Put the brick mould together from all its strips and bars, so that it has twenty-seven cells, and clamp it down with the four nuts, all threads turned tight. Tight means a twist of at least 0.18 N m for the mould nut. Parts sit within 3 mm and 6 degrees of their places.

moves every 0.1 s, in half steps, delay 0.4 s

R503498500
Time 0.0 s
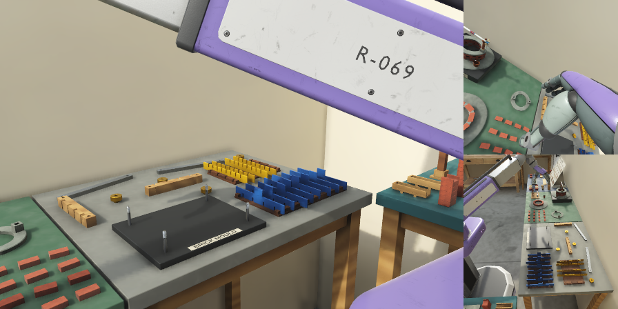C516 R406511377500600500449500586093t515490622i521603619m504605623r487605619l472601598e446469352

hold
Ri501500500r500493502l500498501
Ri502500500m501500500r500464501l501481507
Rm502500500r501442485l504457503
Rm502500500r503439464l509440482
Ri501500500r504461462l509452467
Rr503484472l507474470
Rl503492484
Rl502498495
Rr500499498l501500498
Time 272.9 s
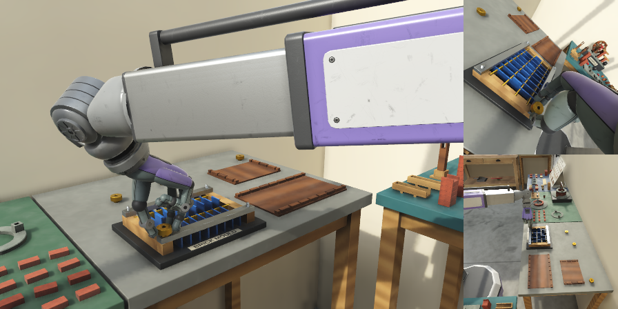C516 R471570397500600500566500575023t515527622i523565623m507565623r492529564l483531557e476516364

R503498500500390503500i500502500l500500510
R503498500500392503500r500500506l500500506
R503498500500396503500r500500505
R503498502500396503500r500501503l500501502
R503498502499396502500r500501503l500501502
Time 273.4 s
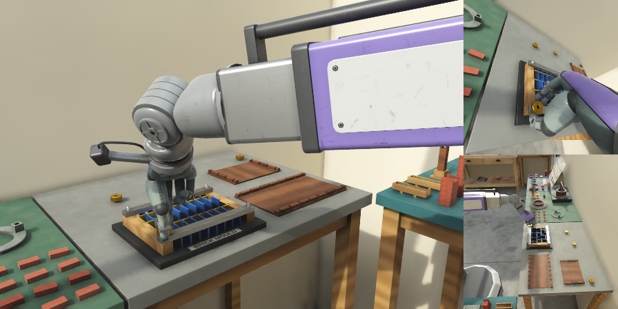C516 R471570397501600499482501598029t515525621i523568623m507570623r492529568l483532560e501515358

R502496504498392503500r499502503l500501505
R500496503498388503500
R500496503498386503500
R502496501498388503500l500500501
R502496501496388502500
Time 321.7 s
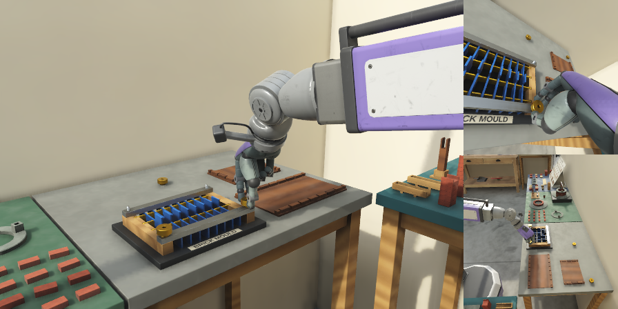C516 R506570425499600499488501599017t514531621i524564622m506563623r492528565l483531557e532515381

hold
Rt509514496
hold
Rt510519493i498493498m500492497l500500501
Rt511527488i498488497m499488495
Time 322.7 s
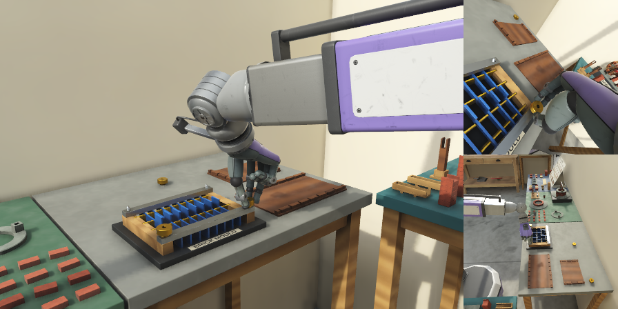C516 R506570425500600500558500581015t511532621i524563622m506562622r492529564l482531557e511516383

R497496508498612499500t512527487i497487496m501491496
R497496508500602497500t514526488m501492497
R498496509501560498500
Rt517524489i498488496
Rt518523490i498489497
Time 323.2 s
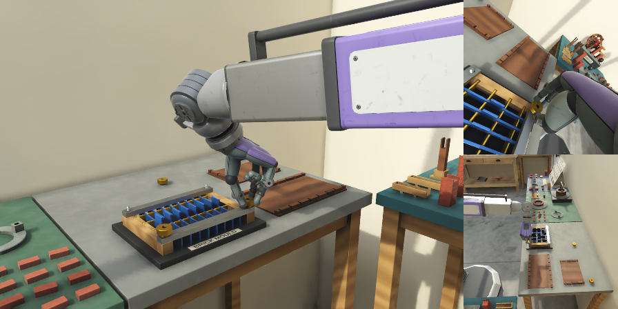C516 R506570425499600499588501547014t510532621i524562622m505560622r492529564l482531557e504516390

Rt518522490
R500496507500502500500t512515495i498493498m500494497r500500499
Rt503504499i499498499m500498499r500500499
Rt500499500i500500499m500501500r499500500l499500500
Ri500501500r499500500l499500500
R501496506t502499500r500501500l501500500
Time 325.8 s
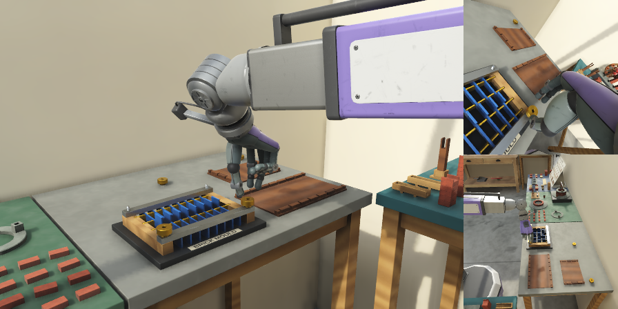C516 R506564426500600500558500582034t515523622i524572623m506572622r491531578l481532570e511511384

B531501500
B543501500
B548501500
B549501500
B544501500
B534500500
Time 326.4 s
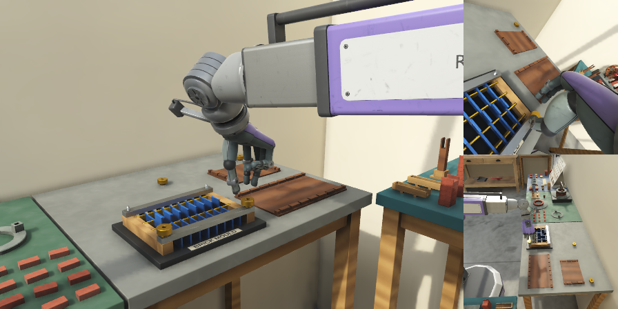C516 R503564431500600500558500582034t515523622i524572623m506572622r491531578l481532570e508511390

B520500500
hold
hold
hold
hold
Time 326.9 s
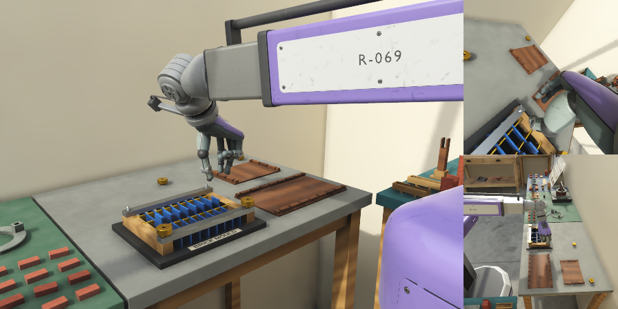C516 R490565452500600499558500582034t515523622i524572623m506572622r491531578l481532570e496511409

hold
hold
hold
R505496514500494500500
R507494530500486500500
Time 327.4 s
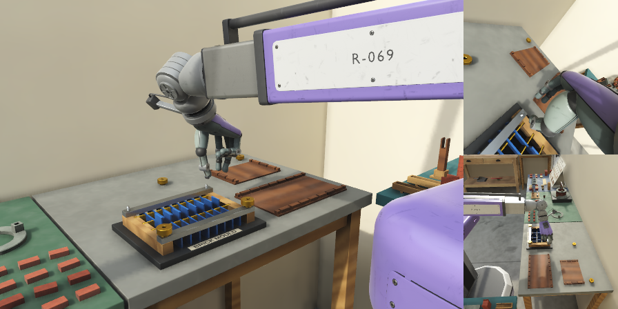C516 R489564453500600500558500582034t515523622i524572623m506572622r491531578l481532570e495511411

R512496554500478500500
R516498572500470500500
R517498583502464501500
R517498588502462501500
R518498589502462501500
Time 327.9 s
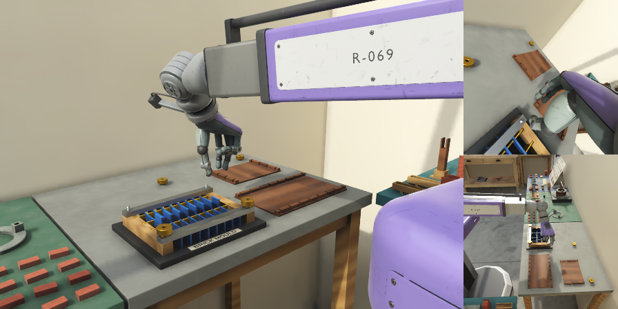C516 R490564457500600499552500585034t515523622i524572623m506572622r491531578l481532570e496511413

R519498592502462501500
R520498590502462501500t500499500
R519500592502460501500
R518500589502460501500
R517498590502460501500
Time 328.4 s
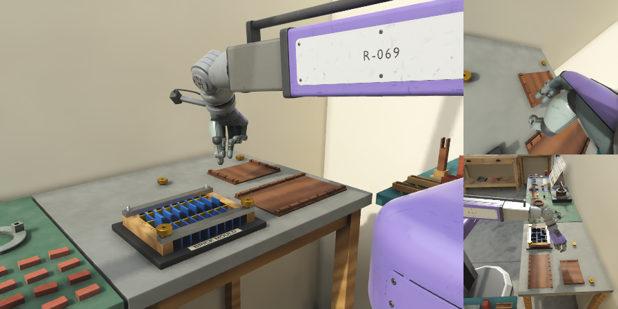C516 R494564477500600499526501597034t515523622i524572623m506572622r491531578l481532570e505511429

R519498592502462501500
R517500590500462503500
R517500590500462503500
R517498590502462501500
R518498589502462501500
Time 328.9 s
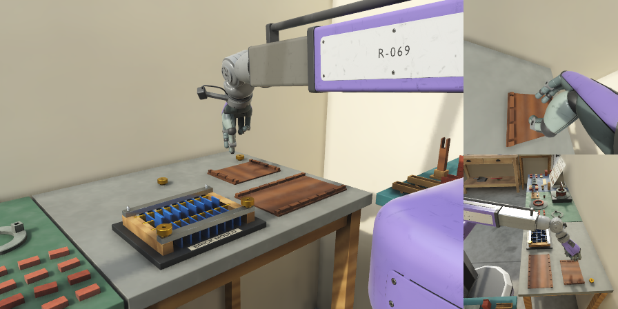C516 R498564502500600499487501599035t515522622i524572623m506572622r491531578l481532570e516511451

R519500587502462501500
R518518576502466501500
R513536562500474500500
R508542533500484500500
R503534512
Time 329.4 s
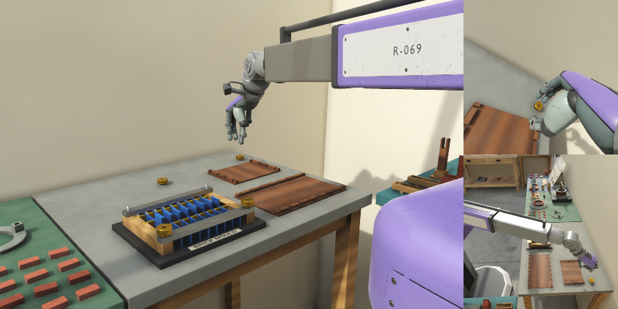C516 R502564526500600499455501589035t515522622i524572623m506572622r491531578l481532570e526511477

R503518500
R501506498
hold
R501500498
hold
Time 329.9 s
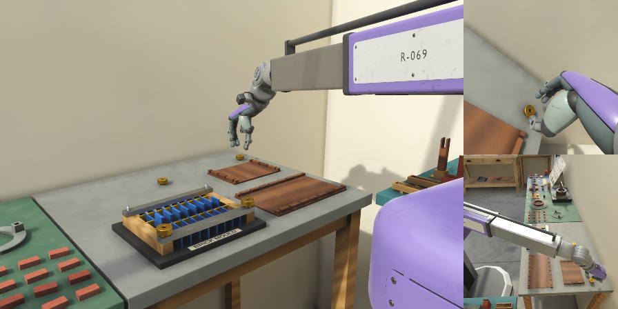C516 R505573537500600499441501580035t515522622i524572623m506572622r491531578l481532570e531519493

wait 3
R500496497
hold
hold
R501498498
hold
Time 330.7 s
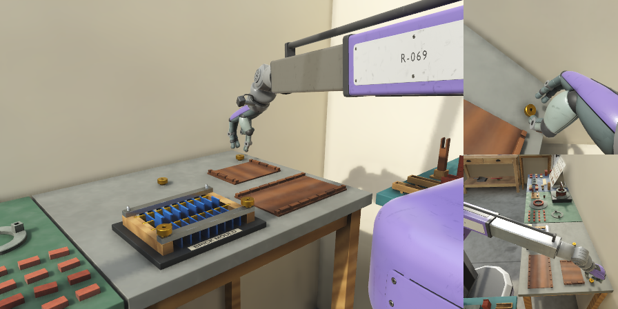C516 R505573537500600500441500581035t515522622i524572623m506572622r491531578l481532570e531520493

hold
R501516498t500503500i500498500m500498500
R502532501t500507500i500495500m500494500
R502536501t500510500i500491500m500491500
R503526500t501503499i500499500m500499500l501500500
R501514498t501507498i499497499m500497499r500499497l501500498
R501504498t501507498i499498499r500499496l502499496
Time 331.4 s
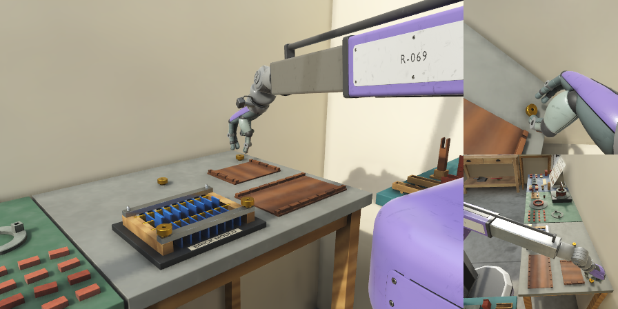C516 R504576537500600500441500581033t515523622i524571623m506571622r491531578l481532570e531521493

Rt501509498i499495499m500495499r500499496
Rt501508498i500495499r500499496l501499496
Rt501509497i500494499m500495499r500499496l501499496
Rt501510497i499493499r500499496
Rt501511496i499493499m500495498r500499496l501500496
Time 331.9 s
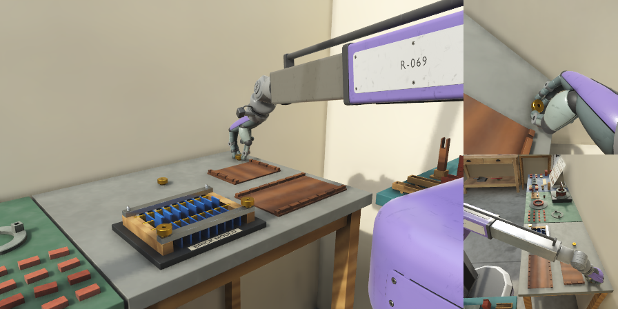C516 R504581537500600500441500581020t515531621i523567622m506566622r492531576l482532568e531526493

R501496498t501512496i499492499m500494498r500499496
R501480498r500499496l501500497
R501460498r500499496l501500497
R501438498
R501426498r500500497l500501498
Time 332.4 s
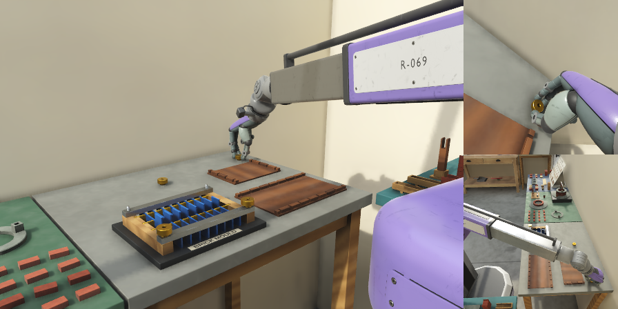C516 R504581537500600500441500581018t515532621i523566623m506564622r492529570l483531562e531526493

R501434498
R501452498
R502476501r500501498
R502488501
hold
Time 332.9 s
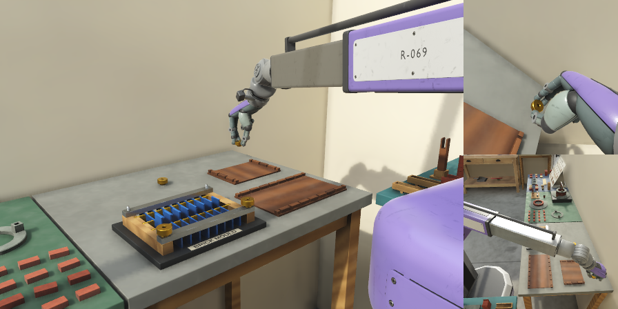C516 R504568537500600500441500581018t515532621i524566623m506564622r492528566l483531557e531517493

hold
hold
R498496489502494501500
R497496478502486501500
R494498465500476500500
R493498457500468500500
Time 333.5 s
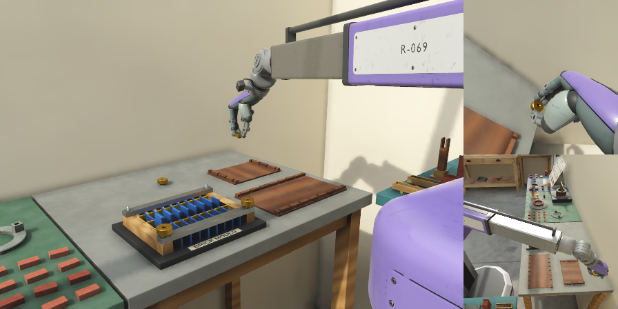C516 R504564537500600500441500581018t515532621i524566623m506564622r492529564l483531557e531511493

R490498450500464500500
R491498446499462502500
R488498446499460502500
R490496447500460500500
R488496446500460500500
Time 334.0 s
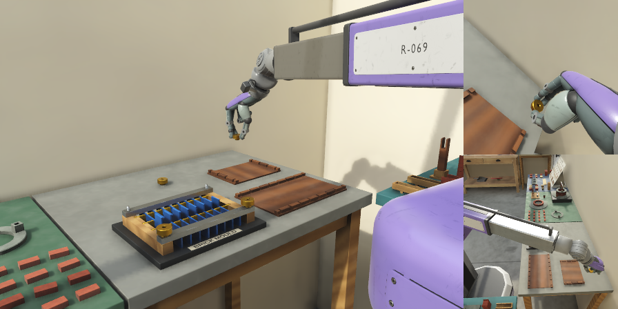C516 R503564531500600500429500570018t515532621i524566623m506564622r492529564l483531557e533511490

R488498446497462500500
R489498444497460500500
R491498446500460500500
R491496446500460500500
R488498446499462502500
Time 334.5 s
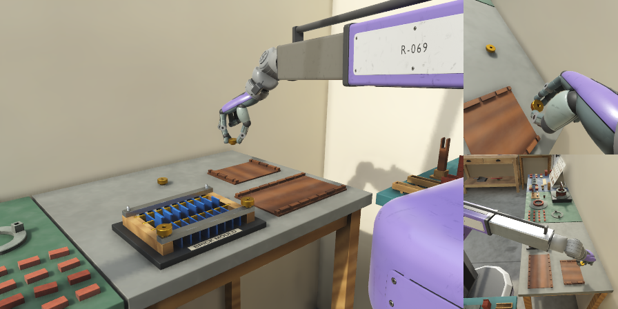C516 R500563517500600501409500541018t515532621i524566623m506564622r492529564l483531557e534511485

R488498446497462500500
R489498444498460499500
R491496446500460500500
R490496447500460500500
R490498447498462499500
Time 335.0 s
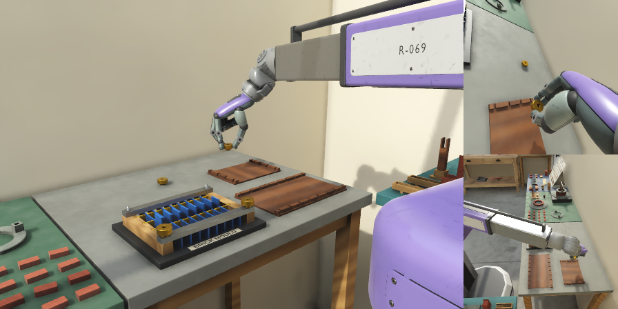C516 R496564502500600500400499504018t515532621i524566623m506564622r492529564l483531557e532511481

R488498446498462499500
R489498444499460502500
R489498444499460502500
R491498446498460499500
R488498446498460499500
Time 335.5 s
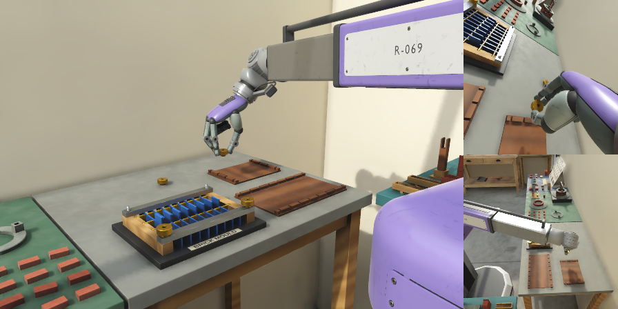C516 R493563488500600500405500469018t515532621i524566623m506564622r492529564l483531557e528511477

R490496447500462500500
R490496447500462500500
R489498444500460500500
R489498444498460499500
R489498444498462499500
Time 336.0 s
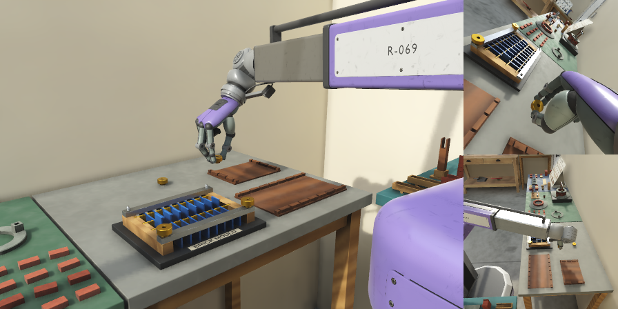C516 R490563475500600500420500440018t515532621i524566623m506564622r492529564l483531557e520511472

R490498447500462500500
R490498450499464502500
R492500454497466500500
R496510469498476499500
R498520483500488500500
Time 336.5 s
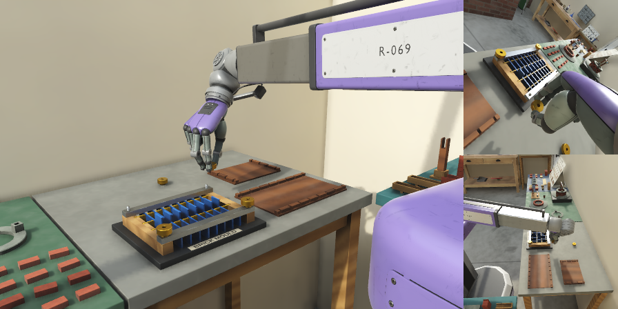C516 R486563460500600500449500414018t515532621i524566623m506564622r492529564l483531557e510511464

R500516493500496500500
R502506497500498500500
hold
R501498498
hold
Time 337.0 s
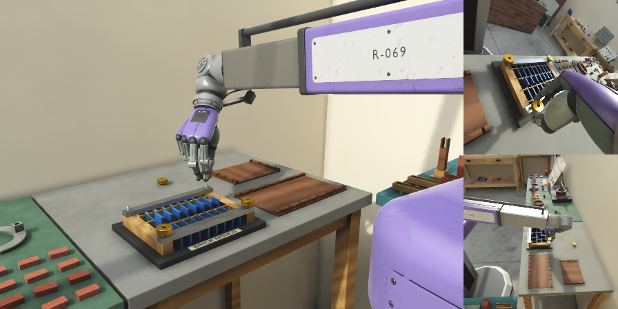C516 R484566452500600500468500405018t515532621i524566623m506564622r492529564l483531557e503513458

hold
R503500500500494500500
R503500500500490500500
R503504500500492500500
R503506500
R503508500
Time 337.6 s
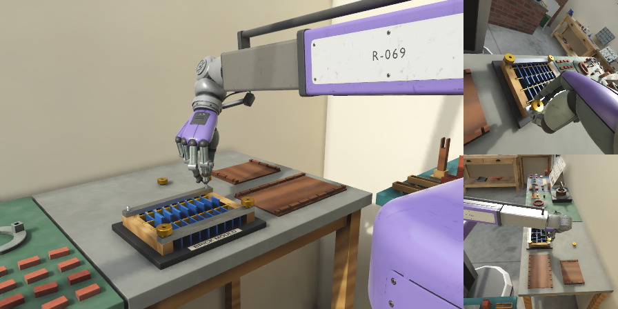C516 R484567452500600500469500405018t515532621i524566623m506564622r492529564l483531557e502514458

R501508498
hold
hold
R503500500
hold
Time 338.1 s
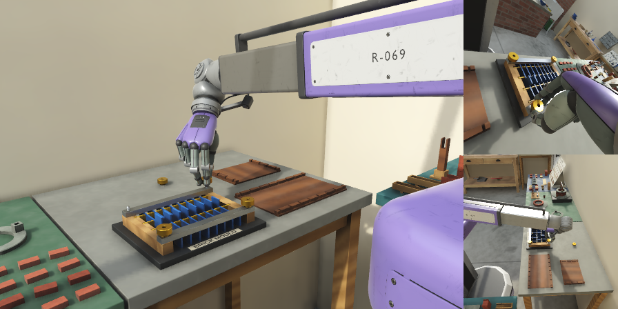C516 R484569452500600500474500403017t515532621i524566623m506564622r492529564l483531557e501515458

hold
R503500500500544500500
R503500500500588500500
R503498500500610500500
R501498498502612501500
R501498498502612501500t503512497i498492498
R502498497502610501500
R501498498502610501500
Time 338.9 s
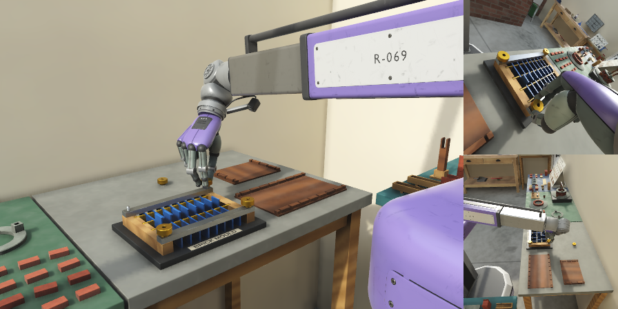C516 R485569452501600500447500415017t515532621i524566623m506564622r492529564l483531557e508516456

R500498497502612501500
R500498497502612501500
R500498497502610501500t502514495m500498499
R500498497503606500500
R498498499503604500500
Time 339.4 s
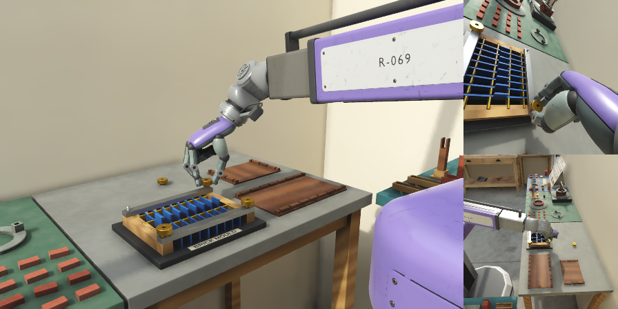C516 R485569452501600499400501499017t515531622i523565623m506562622r492529564l483531557e524515434

R497498498503602500500
R497498500503604500500
R497498500504608498500t505514496m499496499
R499498502502610497500
R499498502501610498500
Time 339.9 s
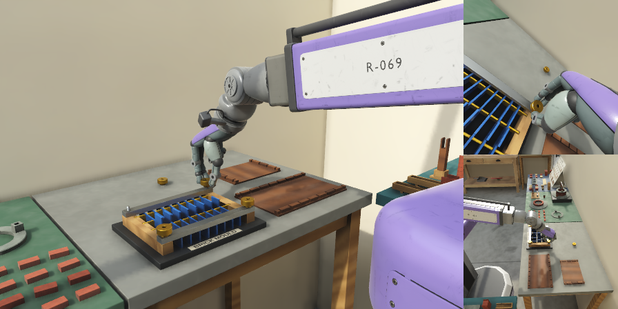C516 R485569451500600498436502577017t514531622i523564623m506563622r492529564l483531557e519515412

R499498502501612498500t506515495i500494499
R499496502500612497500
R500498503500612497500t505513496i500494499m500497499
R499498504500612497500t502506498i499497499m500499499
R500496503498610496500t499500500i499500500m500500499r500500501
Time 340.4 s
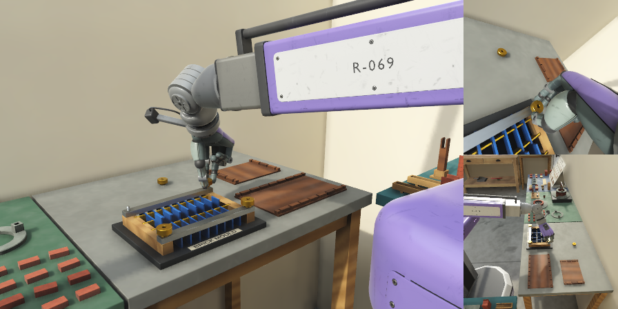C516 R485569451499600499525501597017t514531622i523564623m505563622r492529564l483531557e498515407

R502496504497550498500t500499500i499501500m500501500r500500501
R503498502498464499500i500501500r500500499
R504498498498406499500t501500500i500501500m500501500r500500499
R504498498501388498500t501499500i500503500m500501500
R503496500500388500500t500496500i500504500m500504500
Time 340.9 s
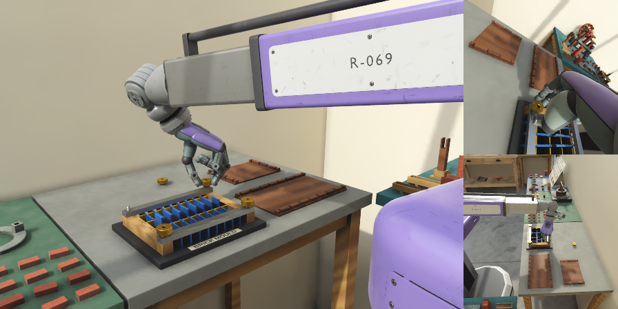C516 R485569451499600501598501522019t513530622i523565623m505564622r492529564l483531557e478516424

R501496498500388500500t500496499i500502500m500503500
R501496498502388501500
R504498498502388501500r500500503l500500502
R504498498502388501500t501500500i500501500m501501500r499500503l500500508
R503498500500390503500i501501500r499501509l500499508
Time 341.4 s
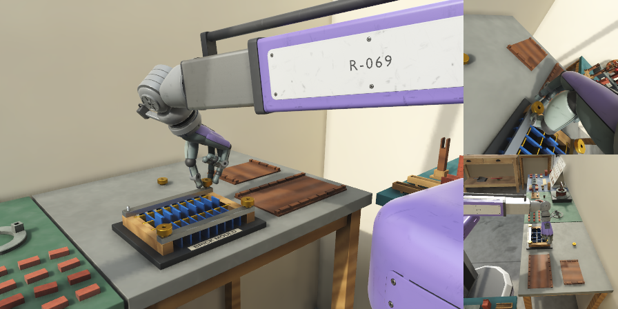C516 R485569451500600499563501577025t514527622i523568623m505566622r492529565l483531557e489515411

R503498502500394503500l500500506
R503498502500398503500m500501501r500501505
R503498502500394503500r500501503l500501502
R502498501500392503500r500501503l500501502
R502498501500390503500r499501503l500501505
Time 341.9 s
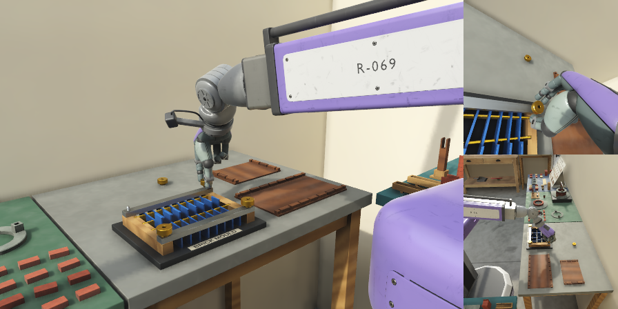C516 R485569451501600499469501595030t514525621i523569623m506569622r492529570l482531562e513515407

R502496501499386502500
R502496501499386502500
R502498501498386503500
R500498500497388500500
R502496501497386500500
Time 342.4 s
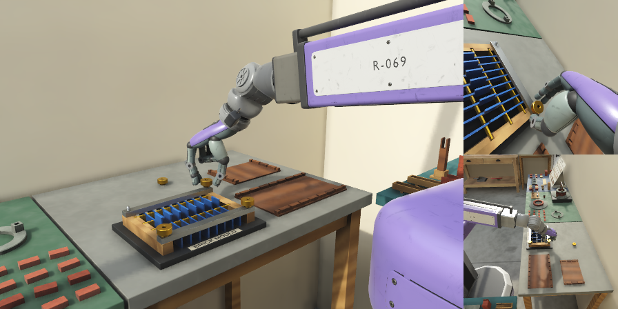C516 R485569451501600500405501532030t514525621i524569623m506570623r492531577l482532567e525515424

R502496501497386500500t501502501i500497500m500496500
R500498500498386499500t501504501i500495500m500494500
R500498500498408499500t500504500m500494499
R500496500497448498500t500505500i500496500m500496500
Rt500502500i500499500m500499500
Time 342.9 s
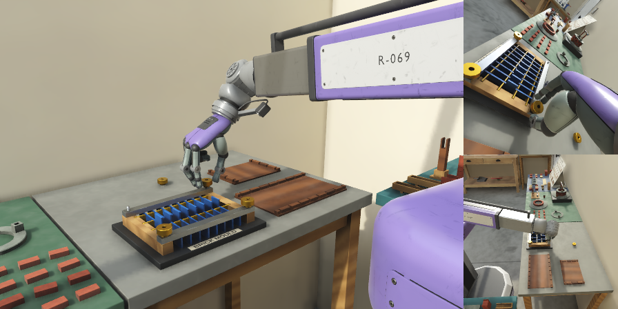C516 R485569451500600501422501437030t514525621i524569623m506570623r491531578l482532570e516515449

Rt501506498i499497499m500497499r500500498l501500500
R503498500t501511496i499494498m500494497r501499496l501500497
Rt501514495i499492498m500492497l501499496
Rt501512496i499492498r500499496l501499496
Rt501513496i498492498m500492497r500499496l501499496
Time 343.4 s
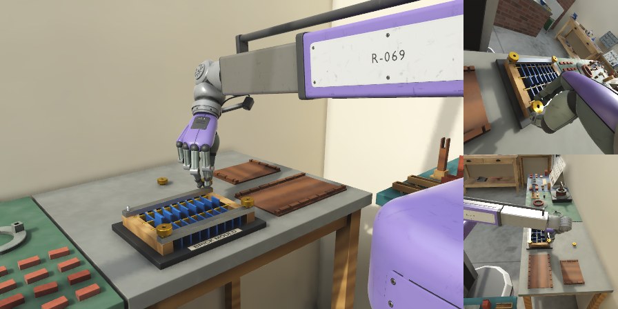C516 R485569451500600500474500404021t515529622i524566623m506564623r491531578l482532570e502516458

R506498499r500499496l501500496
Rr500499496l501500496
Rr500499496l501500496
Rr500499496l501500497
R503496500500504500500r500499496l500500497
R503498500500540500500i499492499r500499496
R504498501502582501500
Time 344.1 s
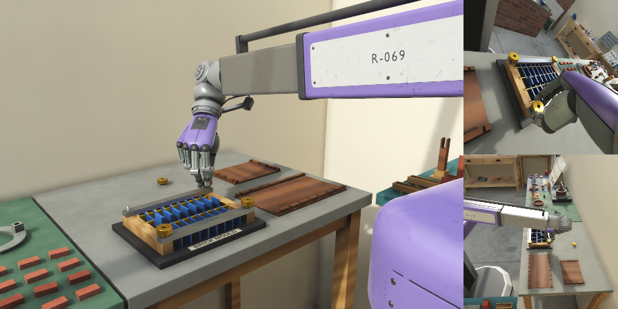C516 R485569451500600500474500404017t515531621i523564623m506563623r492529571l483531562e502516458

R506498499502606501500r500500497l500500499
R504498498500612500500
R503498500499612502500
R503498500502612501500
R503498500502612501500t504512496i499494498m499493497r500501498
R503498500502612501500t504511496
